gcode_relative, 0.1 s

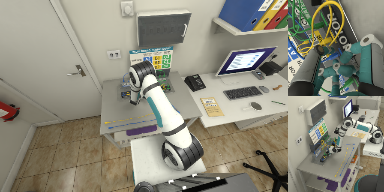R 686 62 895, 77 -37 -52, 24 92 -30, 30, tips 0 -20 147, 26 -8 108, 16 21 108, -13 17 146, 20 7 93. Base. Camera 15 174 1732, 58 -12 -81, -20 -98 0

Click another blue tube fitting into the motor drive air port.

G91 G1 X0.0 Y0.0 Z0.0 A0.0 B0.0 C0.0 S27.0
